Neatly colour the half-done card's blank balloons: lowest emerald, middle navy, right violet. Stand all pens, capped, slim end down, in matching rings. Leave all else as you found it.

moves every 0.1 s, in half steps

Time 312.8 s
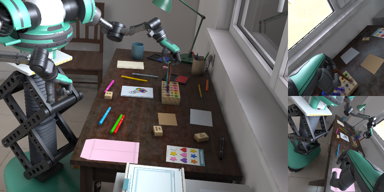C527 R431647520500600500536500593014t518526607i517567608m507543574r490540566l478539559e343593499 L545646629504600491405507530002t518466606i519443608m506455563r490457557l478458552e471629704

hold
L500502500
hold
hold
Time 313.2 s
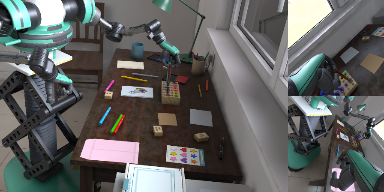C527 R431647520500600500536500593014t518526607i517567608m507543574r490540566l478539559e343593499 L545649629504600491405507530002t518466606i519443608m506455563r490457557l478458552e471630704

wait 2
L502502499
L504504499
L506506501
L506506501
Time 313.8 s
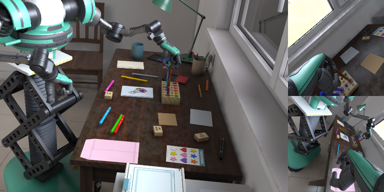C527 R431647520500600500536500593014t518526607i517567608m507543574r490540566l478539559e343593499 L546650629504600491405507530002t518466606i519443608m506455563r490457557l478458552e471630704

L504510502
L503512500
L500512500
L499510498
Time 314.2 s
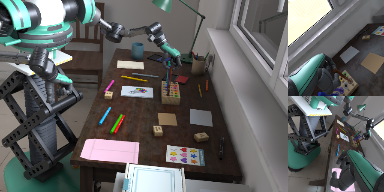C527 R431647520500600500536500593014t518526607i517567608m507543574r490540566l478539559e343593499 L546652629504600491405507530002t518466606i519443608m506455563r490457557l478458552e470631704

L498510501
L500512500
L500512500
L500512500
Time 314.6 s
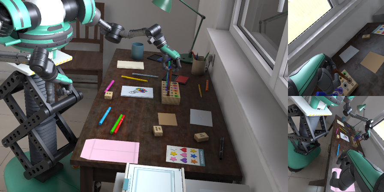C527 R431647520500600500536500593014t518526607i517567608m507543574r490540566l478539559e343593499 L546654629504600491405507530002t518466606i519443608m506455563r490457557l478458552e470631704

L500512500
L500512500500502500500
L500512500
L498512501
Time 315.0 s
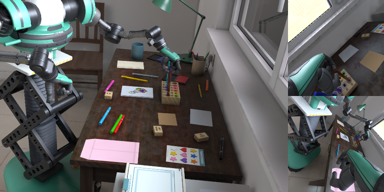C527 R431647520500600500536500593014t518526607i517567608m507543574r490540566l478539559e343593499 L547657629504600491405507531002t518466606i519443608m506455563r490457557l478458552e469632704

L498510501
L500510500
L500508500
L500508500
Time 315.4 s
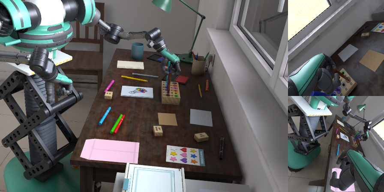C527 R431647520500600500536500593014t518526607i517567608m507543574r490540566l478539559e343593499 L546659629504600491405507531002t518466606i519443608m506455563r490457557l478458552e468632704

hold
hold
Lt500498500i501505497
hold
Li501504497
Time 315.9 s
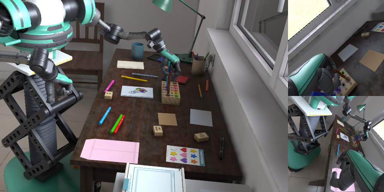C527 R431647520500600500536500593014t518526607i517567608m507543574r490540566l478539559e343593499 L546659629504600491405507531002t518467607i519443608m506455563r490457557l478458552e468633704

Lt500499499i500501499
Lt500500499i500499500
Lt500501499i500498500
Lt500502500i500498500
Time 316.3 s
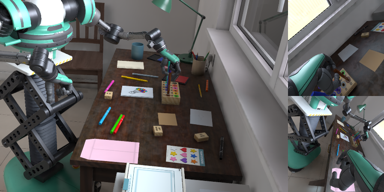C527 R431647520500600500536500593014t518526607i517567608m507543574r490540566l478539559e343593499 L546659629504600491405507531004t518467606i519441608m506455563r490457557l478458552e468633704

Lt500503500i500498500
Lt500505500i499494500m500500502r500501501l500501501
Lt500503500i499495500m500501505r500502503
Lt500501500m500500506r500503504l501502503
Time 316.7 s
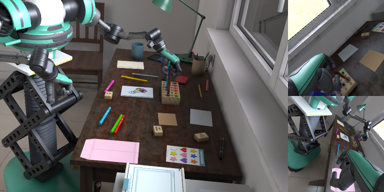C527 R431647520500600500536500593014t518526607i517567608m507543574r490540566l478539559e343593499 L546659629504600491405507531011t517472606i518436608m506456567r490459559l478459553e468633704

Lm500500506r500501506l501501503
Lm500500505l501501506
Lm500501504
Lm500500502r500500502
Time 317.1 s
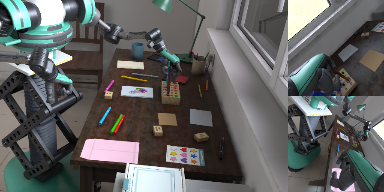C527 R431647520500600500536500593014t518526607i517567608m507543574r490540566l478539559e343593499 L546659629504600491405507531010t518471606i518435608m506456573r490460564l478461559e468633704

Lm500500502r500500502
Lm500500501r500500502l500500501
L500496500
L500480500
L500460500
L500450500l501500500
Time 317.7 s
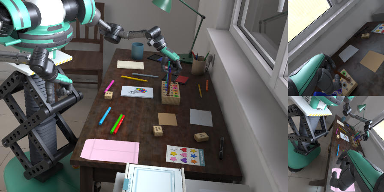C527 R431647520500600500536500593014t518526607i517567608m507543574r490540566l478539559e343593499 L547656629504600491405507531010t518471606i518435608m507456574r490460566l478461560e469632704

L498452501
L498460501
L500470500
L500482500
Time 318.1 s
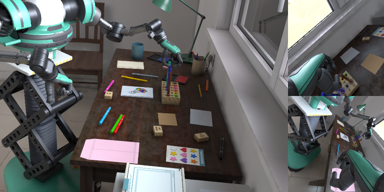C527 R431647520500600500536500593014t518526607i517567608m507543574r490540566l478539559e343593499 L546647629504600491405507531010t518471606i518435608m507456574r490460566l479461560e471629704

hold
hold
hold
B499502496
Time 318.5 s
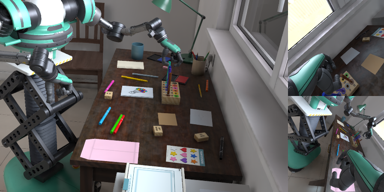C527 R431647520500600500536500593014t518526607i517567608m507543574r490540566l478539559e343593499 L546647629504600491405507531010t518471606i518435608m507456574r490460566l479461560e472629704

B495507486
B488514470
B482521454
B478528441
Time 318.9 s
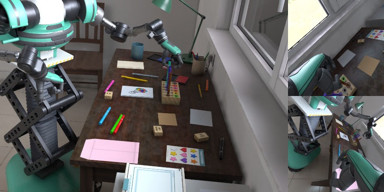C527 R423647522500600500543500590014t518526607i517567608m507543574r490540566l478539559e333593509 L546647623503600491408506538010t518471606i518435608m507456574r490460566l479461560e477629703

B475533432
B473536427
B473536425
B474535427
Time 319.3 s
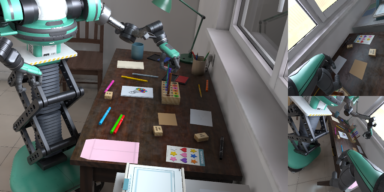C527 R402647536500600500560500580014t518526607i517567608m507543574r490540566l478539559e311593540 L542647610502600490417507556010t518471606i518435608m507456574r490460566l479461560e491629702

L502500499 B476532433
B479527443
B484520456
B489513471
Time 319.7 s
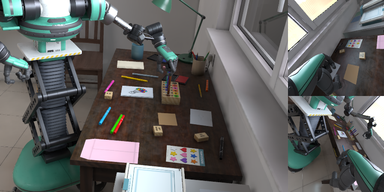C527 R386646550500600499573501569014t518526607i517567608m507543574r490540566l478539559e298593569 L537646599500599490428507569010t518471606i518435608m507456574r490460566l479461560e502629698

B495506487
hold
hold
hold
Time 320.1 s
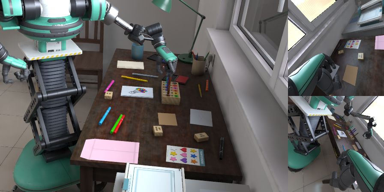C527 R384647551500600500574500567014t518526607i517567608m507543574r490540566l478539559e296593573 L536647597500600490429507570010t518471606i518435608m507456574r490460566l479461560e503629697

hold
hold
L513502518495496496500t500503500i500497500
L527504537490492490500
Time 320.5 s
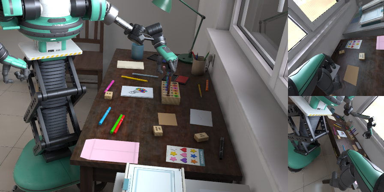C527 R384647551500600500574500567014t518526607i517567608m507543574r490540566l478539559e296593573 L538647599502599488428509569012t518472606i518434608m507456574r490460566l479461560e503629699

L544506565486486483500
L557508583482482478500e447518584
L565510594482482478500e431530576
L567514594485482479500
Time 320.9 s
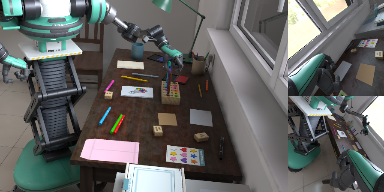C527 R384647552500600500574500567014t518526607i517567608m507543574r490540566l478539559e296593573 L548648613516596479424526560015t518474606i518432608m507456574r490460566l479461560e493632714

L568516592489482481500
L567520590491482484500
L567520590493482487500
L570524590496484488500
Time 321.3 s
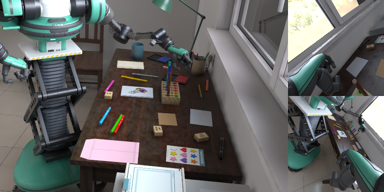C527 R384647551500600500574500567014t518526607i517567608m507543574r490540566l478539559e296593573 L564651635531592475421540547015t518474606i518432608m507456574r490460566l479461560e480637723

L568526589499484491500
L568530589500484497500
L569532586504484502500
L568536584506484505500e511484509
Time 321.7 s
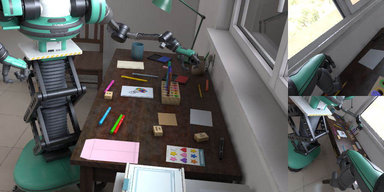C527 R384647551500600500574500567014t518526607i517567608m507543574r490540566l478539559e296593573 L578658653535592480417540538015t518474606i518432608m507456574r490460566l479461560e477636726

L567542583507482510500e521480505
L567548580509480516500
L562556573512480523500
L557564565514482527500
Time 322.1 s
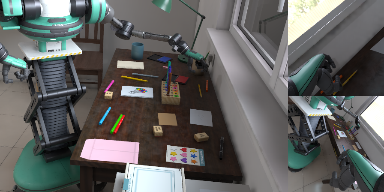C527 R384647552500600499574500567014t518526607i517567608m507543574r490540566l478539559e296593573 L590668669524596489408526529015t518474606i518432608m507456574r490460566l479461560e483632726

L547568552515482531500
L537570538513482532500
L523562523511484529500
L512554513509488523500
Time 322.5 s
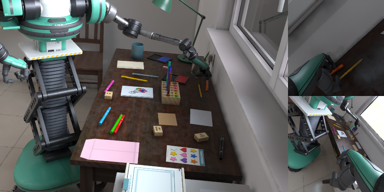C527 R384647551500600500574500567014t518526607i517567608m507543574r490540566l478539559e296593573 L596682677504600499402504519015t518474606i518432608m507456574r490460566l479461560e494627719

L503538505505492514500e522492479
L500528500
L500514500
hold
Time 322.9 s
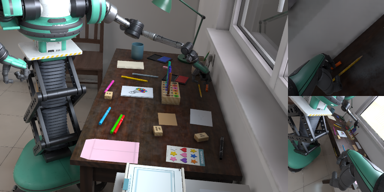C527 R384647551500600500574500567014t518526607i517567608m507543574r490540566l478539559e296594573 L596687677499600500401499517015t518474606i518432608m507456574r490460566l479461560e497626716

hold
hold
L509502496500500503500t500497500i500503500
L520504493502500506500t500499500i500502500
L527506490t500495499i501504498m500500499r500500499l500500499
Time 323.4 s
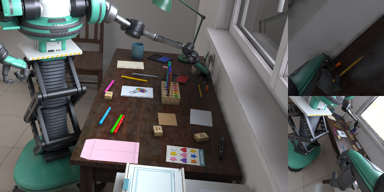C527 R384647552500600499574500567014t518526607i517567608m507543574r490540566l478539559e296594573 L598688676497600500401497517012t518473606i518434608m507456574r490460566l479461560e499626713

L529512489t500497500i500502500m500500501r500500501l500501500
L527516490t500498499i500503499m499500500r500500499l500500499
L523518491t500501501i500500501m500500501r500500501l500500501
L517516493t500501500i500502500
